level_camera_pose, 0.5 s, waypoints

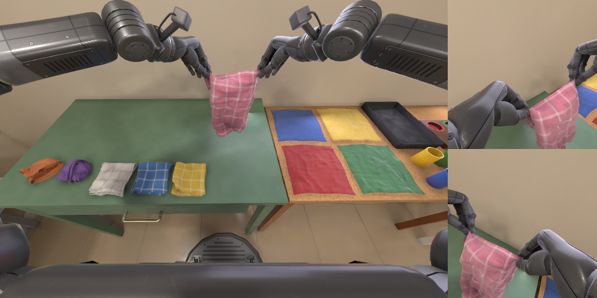R 115 239 472, -46 88 16, -16 -25 95, 0, tips 15 42 125, 21 53 126, 4 49 125, -12 47 122, -28 49 109. L -54 239 472, 46 87 16, -18 26 -95, 0, tips 15 -43 125, 21 -54 127, 4 -49 125, -12 -46 121, -28 -49 109. Base. Head 0 52. Camera 1416, 0 80 60, 100 0 0
R529560368454588516484475595000t500500500i500500500m500500500r500500500l500500500 L486560368546587516482526405000t500500500i500500500m500500500r500500500l500500500 B500500500 E500500

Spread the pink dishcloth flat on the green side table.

R529560381454588516484474595000t504532485i499480491m501493496l500501500 L487560381546588516482526405000t505468484i498522491m501508495
